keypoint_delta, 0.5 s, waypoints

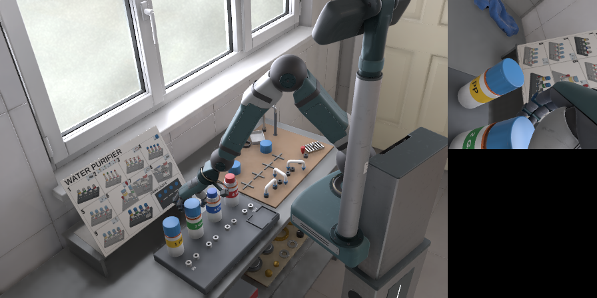R -172 995 1096, -4 97 24, -99 0 -15, 55, tips 14 10 124, 21 81 125, 4 81 125. Base. Camera 1166, -4 57 82, 100 6 0

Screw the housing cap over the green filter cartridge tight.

R495495506512505489485501494t501494500i500507500m500507500 B500500500
